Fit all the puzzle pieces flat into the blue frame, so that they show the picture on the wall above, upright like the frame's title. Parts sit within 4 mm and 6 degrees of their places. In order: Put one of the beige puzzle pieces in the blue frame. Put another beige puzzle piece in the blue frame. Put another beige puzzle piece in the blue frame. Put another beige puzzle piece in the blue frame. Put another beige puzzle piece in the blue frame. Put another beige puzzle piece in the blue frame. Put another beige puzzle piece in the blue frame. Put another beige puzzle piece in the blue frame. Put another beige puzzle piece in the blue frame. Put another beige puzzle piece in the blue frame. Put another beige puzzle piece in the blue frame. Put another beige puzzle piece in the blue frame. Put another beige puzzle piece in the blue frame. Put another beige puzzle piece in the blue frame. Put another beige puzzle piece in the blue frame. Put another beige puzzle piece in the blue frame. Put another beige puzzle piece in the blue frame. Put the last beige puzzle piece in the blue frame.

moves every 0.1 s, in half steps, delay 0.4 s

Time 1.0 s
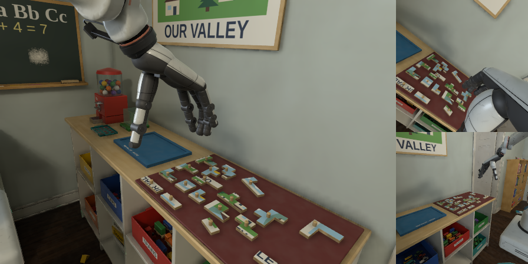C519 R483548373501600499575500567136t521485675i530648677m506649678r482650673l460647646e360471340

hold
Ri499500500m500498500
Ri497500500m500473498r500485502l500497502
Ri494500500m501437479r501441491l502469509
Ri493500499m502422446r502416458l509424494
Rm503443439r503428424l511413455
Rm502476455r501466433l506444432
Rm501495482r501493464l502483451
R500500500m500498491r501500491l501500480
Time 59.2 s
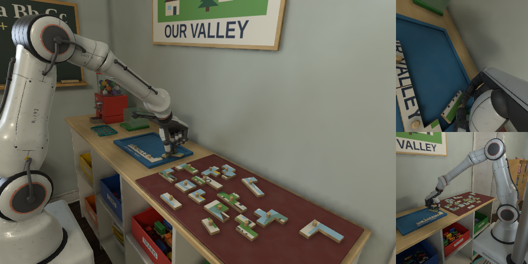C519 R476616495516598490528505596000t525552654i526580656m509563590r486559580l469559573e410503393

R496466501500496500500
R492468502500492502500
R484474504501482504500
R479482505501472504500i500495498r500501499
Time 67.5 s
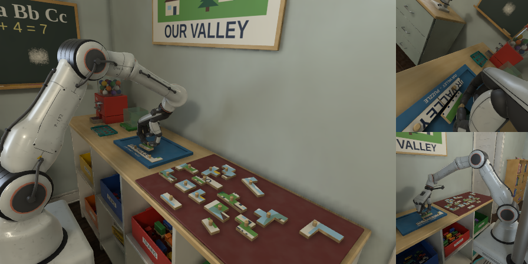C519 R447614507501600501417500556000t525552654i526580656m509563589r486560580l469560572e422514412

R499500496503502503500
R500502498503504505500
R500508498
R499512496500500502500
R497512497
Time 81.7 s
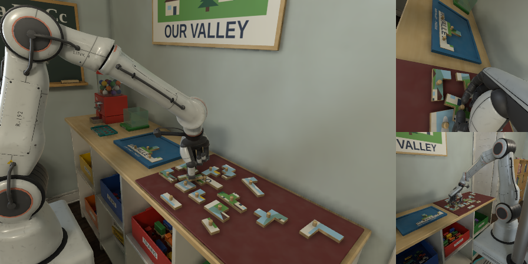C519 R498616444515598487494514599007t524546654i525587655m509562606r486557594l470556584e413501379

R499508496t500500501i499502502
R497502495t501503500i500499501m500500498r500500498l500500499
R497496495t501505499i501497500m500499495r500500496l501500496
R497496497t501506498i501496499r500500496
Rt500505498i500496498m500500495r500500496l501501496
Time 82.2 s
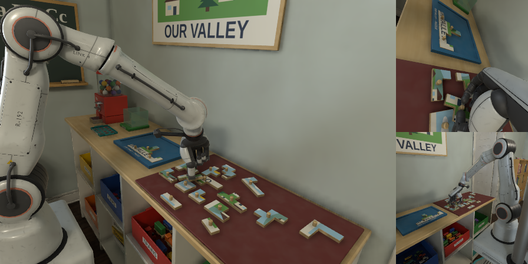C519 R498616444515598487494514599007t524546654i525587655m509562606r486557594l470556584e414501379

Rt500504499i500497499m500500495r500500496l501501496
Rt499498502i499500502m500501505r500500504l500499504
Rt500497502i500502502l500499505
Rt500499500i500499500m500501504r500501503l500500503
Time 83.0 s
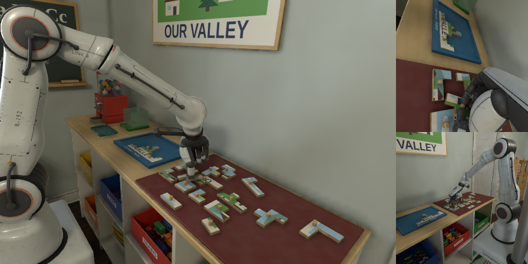C519 R498616443515598487494514599002t525550654i526584656m509562604r486557593l470556584e413501379

Ri501496498m500500496l500501497
R498494498m500500496r499501496l500501497
R498486498t500505499m500500496r499501496l500501497
R500476498m500500496r500501496l500501497
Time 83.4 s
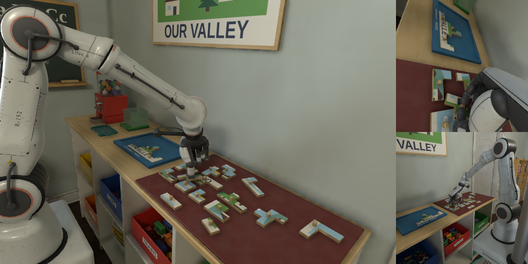C519 R498616443515598487494514599000t525552653i526581656m509562598r486557587l470557578e413501379

R500470500i500495498m500501496r500501497l500501497
R495468505500502502500
R491468512500508502500m500502498r499502498
R479472525502518502500
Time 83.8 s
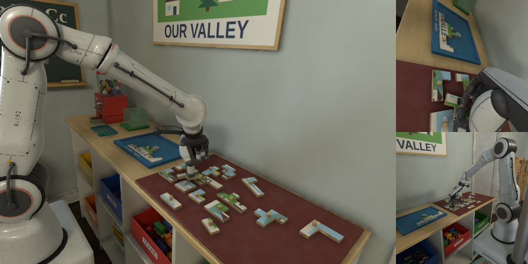C519 R497614443515598487494514599000t525553654i526581656m509562593r486558583l470558575e412501379

R466482539503528503500
R455492553505538503500i501495498r500502499
R451496563507542503500
R450498559507540503500
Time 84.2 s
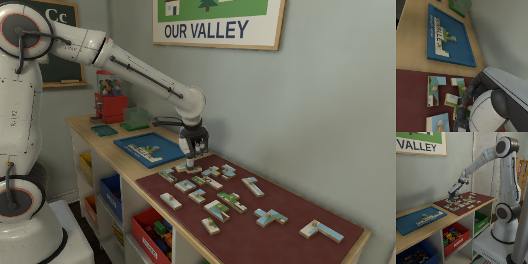C519 R495607446513598487501513599000t524553654i526581656m509563589r486559580l469559573e408500377

R456498551507538503500
R460498548506536501500
R459500546506532501500
R459498546506532501500
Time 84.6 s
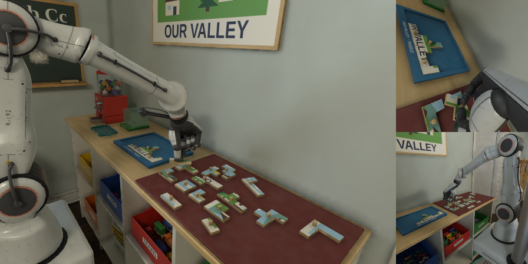C519 R486606458507599487526511596000t524553654i526581656m509564589r486561579l469559572e403499376

R463498543506532501500
R463498543506530501500
R462500541506530501500
R462498541506530499500
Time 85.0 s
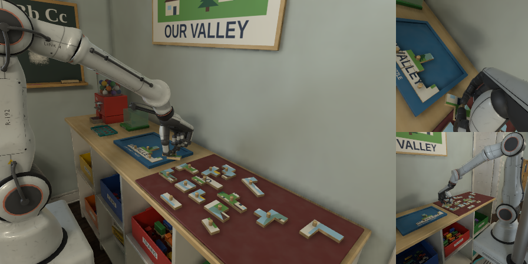C519 R476606470502600490553507585000t524553654i526581656m509564589r486561579l469559572e398498375

R464498541504530499500
R465500543504532499500
R460504548506536499500
R458506551508536498500
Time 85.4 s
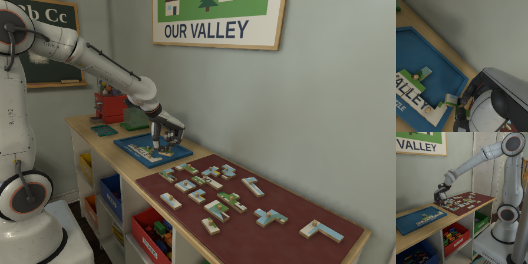C519 R468606480501600494571503571000t524553654i526581656m509564589r486561579l469559572e398499376

R466516539506528499500
R481526523504516499500
R490536509502508500500
R496536501
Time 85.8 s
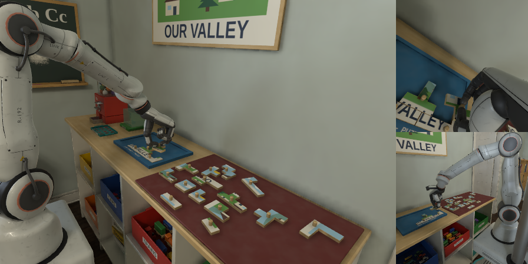C519 R459607491501600499587500550000t524553654i526581656m509564589r486561579l469559572e399499383

R500522498
hold
hold
hold
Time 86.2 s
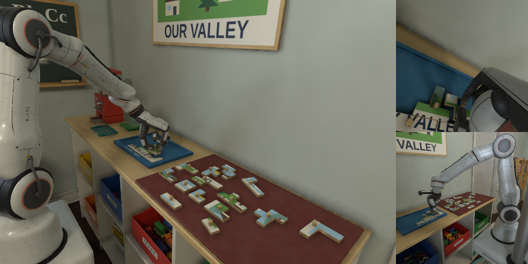C519 R456614495501600500590499543000t524553654i526581656m509564589r486561579l469559572e400501389

hold
hold
R502498498
hold
hold
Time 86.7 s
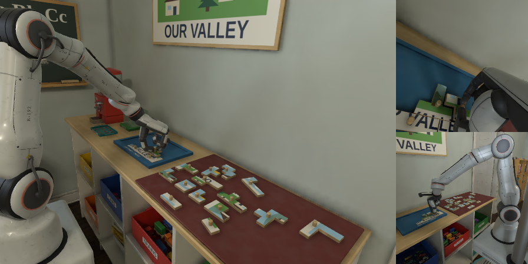C519 R456615495501600500590499543000t524553654i526581656m509564589r486561579l469559572e400501389

R502498498500502500500
R500498498502504500500
R498502498502504498500
R500508498
R500512498
R500512498
R499510496
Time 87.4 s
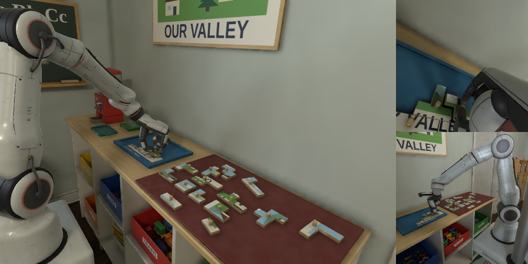C519 R456615495501600501591498541000t524553654i526581656m509564589r486561579l469559572e400501390

R499506494
R497502497
R495502497
hold
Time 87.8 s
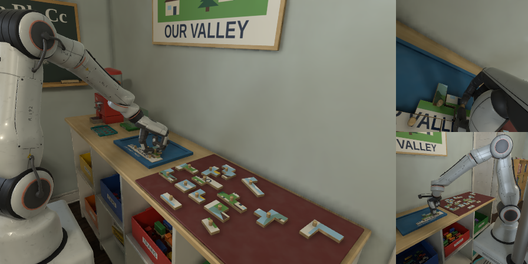C519 R456617495502600501591498541000t524553654i526581656m509564589r486561579l469559572e401501391

hold
R500502498t502505498
hold
hold
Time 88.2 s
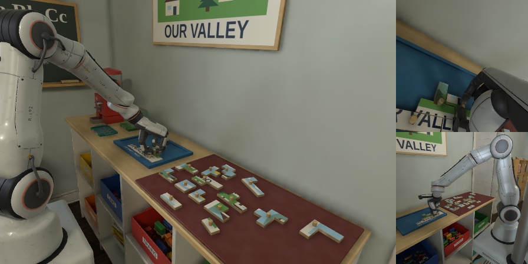C519 R456618494502600501591498541000t524553654i526581656m509564589r486561579l469559572e400501391

R498500498
R496500499
hold
Rt501503499i501496499
Rt500501500i500499500
Rt500499500i500501500
Rt500499500
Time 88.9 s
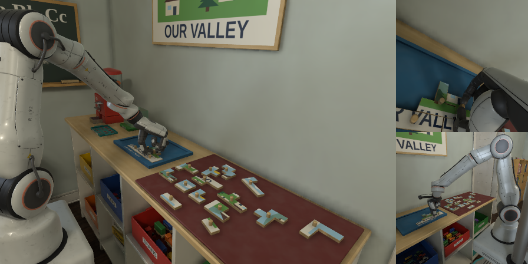C519 R455618495502600501591498541000t525553654i526582656m509564589r486561579l469559572e400501391

Rt500498500i500502500
Rt500497500i499502500
Rt500497500i499503500
Ri499503500
Ri499503500
Ri500503501
hold
R500498500
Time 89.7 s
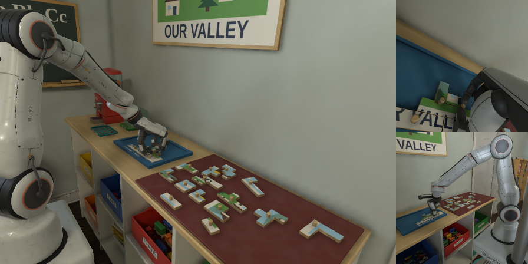C519 R455618495502600501591498541003t525550654i525584656m509564589r486561579l469559572e400501391

R500496500r501500500l499500500
hold
R502494498t500499500
R502482498t500498500m500499506r499497504l501500502
R502470498m500499508r499497509l502497507
R503460497502498500500m500499508r499497509l501498505
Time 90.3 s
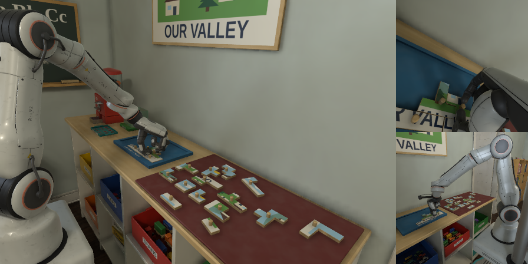C519 R455618495502600501591498541005t525549654i525587656m509564589r486561579l469559572e400501391

R509456494500496500500t500499501m499500509r500499504l501498507
R526464488500490502500m499500508r500500503l501499506
R546478479500482502500m500499505r500500503l501499506
R569490470500474502500m500500503l500500503
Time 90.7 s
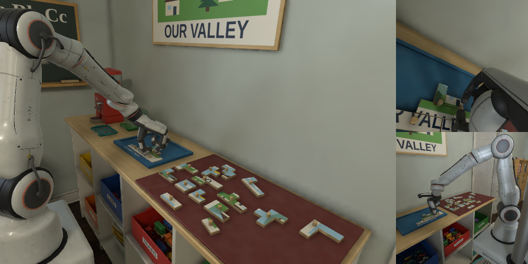C519 R455615495502600501591498541007t525547654i525587656m509563594r486558583l469558575e400501390

R580496465500470500500r500500503
R578496466500472500500r500500503l500500501
R567496468502476500500m500500501
R559498472502478500500
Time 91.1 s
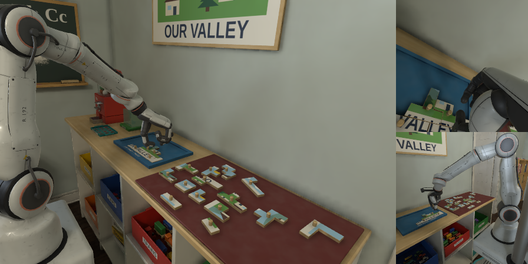C519 R461608492502600501588498548007t524546655i525588657m509562604r486557590l470556583e400500384

R560498474500480500500
R558498474500480498500
R557498472500478498500
R558498474500478500500
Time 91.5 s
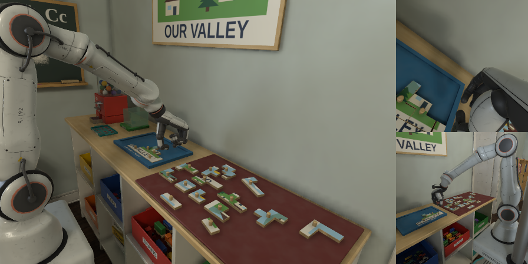C519 R476607486500600501576499565007t524546655i525588657m509562605r486557594l469556585e402499382

R558498474502480500500
R563498471502476500500
R571498469500472500500
R577498468500472500500
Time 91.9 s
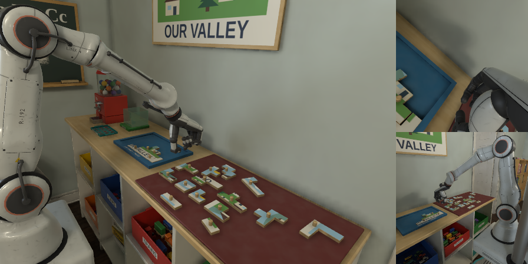C519 R489607480501600500564500577007t524546655i525588657m509562605r486557594l469556585e407500383

R590498461500468498500
R602498454500460498500
R600504454500462500500
R588510461500468500500
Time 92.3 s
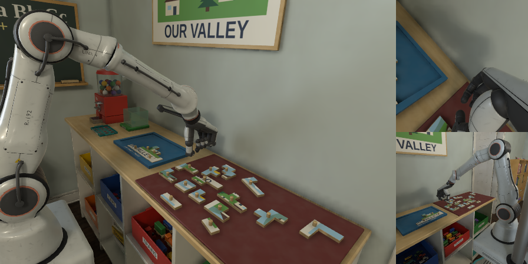C519 R505607473500600500547500588007t524546655i525588657m509562605r486557594l469556585e419503387

R561518472500476498500
R539524481500484498500
R518520490
R505508497
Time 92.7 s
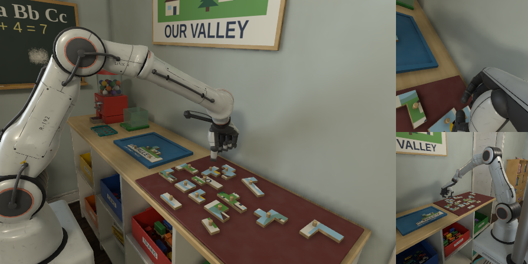C519 R527608464500600499521501598007t524546655i525588657m509562605r486557594l469556585e438512390

hold
hold
hold
hold
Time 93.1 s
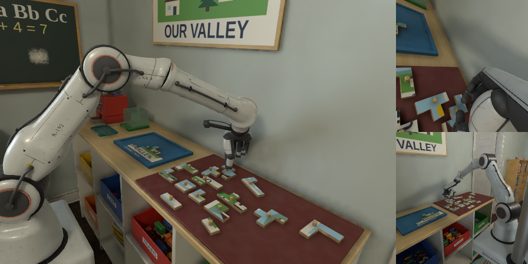C519 R534612461501600499511501599007t524546655i525588657m509562605r486557594l469556585e444517391

hold
R496498501
hold
hold
hold
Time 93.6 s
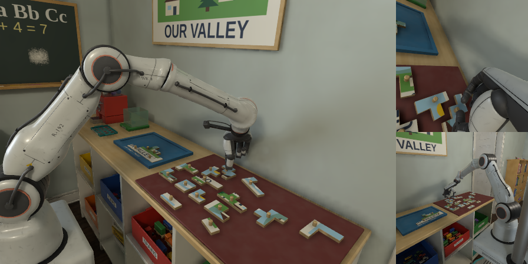C519 R534612461501600499512501599007t524546655i525588657m509562605r486557594l469556585e444516391

R500512498
R498524498500498500500
R498528498
R498520498t500503500i500497500
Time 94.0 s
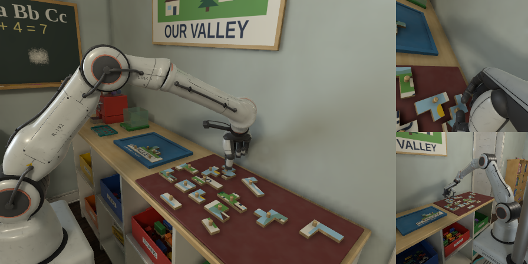C519 R534612461501600499512501599007t524546655i525588657m509562605r486557594l469556585e444516391

R498512498t500505500i500495500
R500504498i500495500
Rt500504500i500495500
Rt500498499i501495500
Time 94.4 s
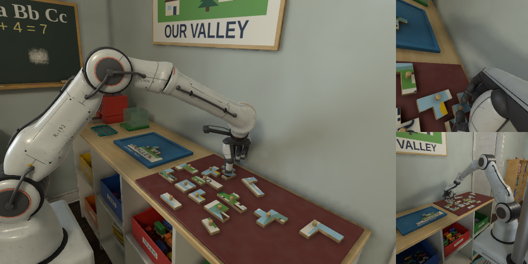C519 R534617461501600499511501599007t524546655i525588657m509562605r486557594l469556585e445517391

Ri501495500
R498500500t500499500i499500500
Rt500503499i500499499m500500499r500500499l501500499
Rt500506498i500498498m500500496r500500496l501500496
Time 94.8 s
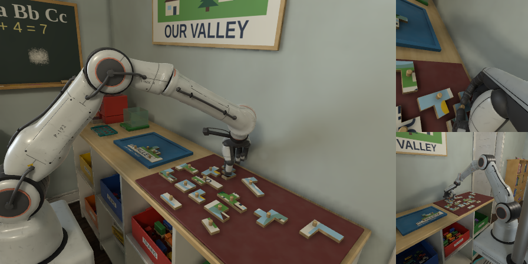C519 R534618461501600499511501599000t525551655i526582657m509562605r486557594l469556585e446518391

Rt501507498i501496498m500499495
Rm500500495r500500496l501501496
Ri501495498m500500495r500500496l501501496
R500490498m500500496r500500496
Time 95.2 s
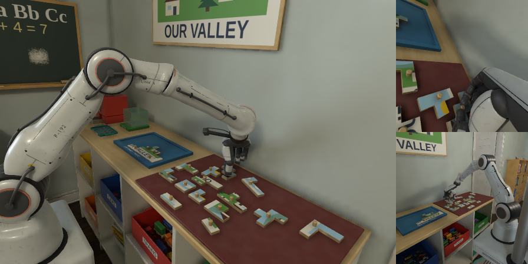C519 R534618461501600499511501599000t524550654i526580656m509562604r486557593l470556584e446518391

R500484498t500505498m500500496r500501496l500501497
R500474498m500500496r500501496l500501497
R498468500
R491462504t501505498m500500496r499501496l500501497
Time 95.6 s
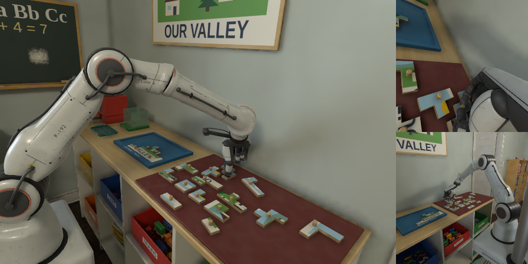C519 R534618461501600499511501599000t525551654i526579656m509562598r486557588l470557579e446518391

R482466512
R467472524m500501497r499501497l500501497
R449482536
R428488553500498500500m500502498r500502498
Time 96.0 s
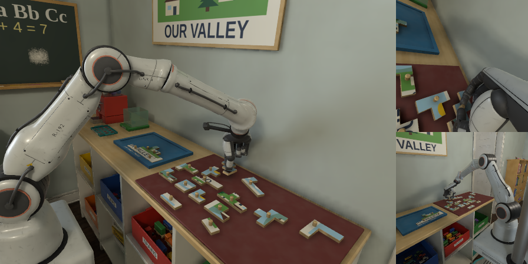C519 R534613461501600499511501599000t524551654i526579656m509562594r486558583l470558576e444517391

R414494565
R400498574
R400498572
R398498575
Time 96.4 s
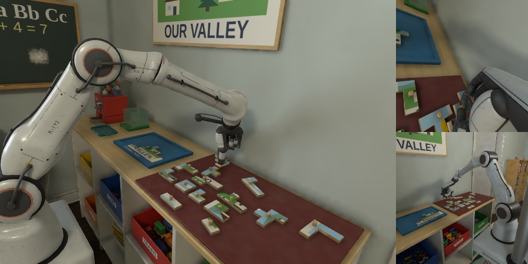C519 R525608468501600499511501599000t524551654i526579656m509563590r486559580l469559573e439513391

R398498575502498502500
R398498575
R399498577
R397498577500498500500
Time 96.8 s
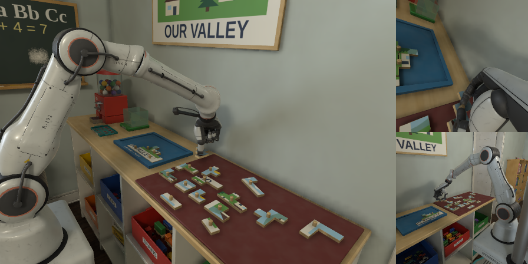C519 R504607484501600499510501599000t524551654i526579656m509564589r486560579l469559572e428508394

R400498574
R412498563
R426502552
R449510536
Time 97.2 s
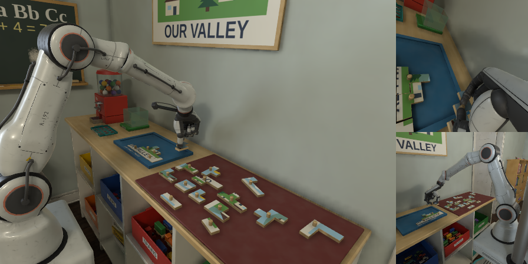C519 R479608503501600498509501600000t524551654i526579656m509564589r486560579l469559572e418506398

R470520521
R486528509
R494530501
R500518498
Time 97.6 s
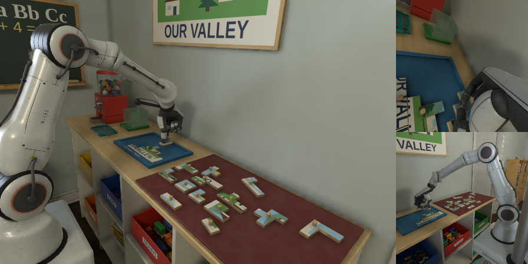C519 R463609516501600498508502600000t524551654i526579656m509564589r486560579l469559572e414506402

R501504496
hold
hold
hold
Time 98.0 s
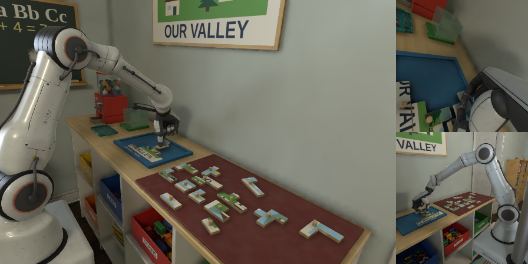C519 R461615517501600499508501600000t524551654i526579656m509564589r486560579l469559572e414507404

R500498498
hold
R501498496
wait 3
R500498498502502500500
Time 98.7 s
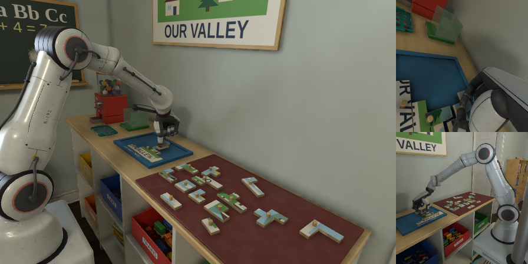C519 R461615517501600499508501600000t524551654i526579656m509564589r486560579l469559572e415508404

R500500498504504499500
R500506498502504500500
R499512496
R495512497
R493508497
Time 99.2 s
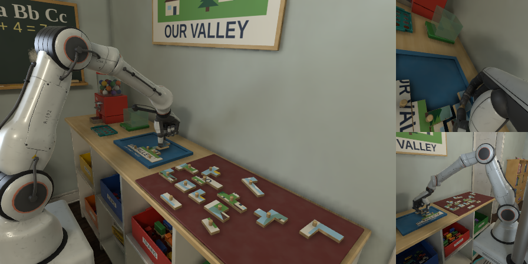C519 R461615517501600500509500600000t524551654i526579656m509564589r486560579l469559572e414507404

R491502498
R491500498
hold
R498500498
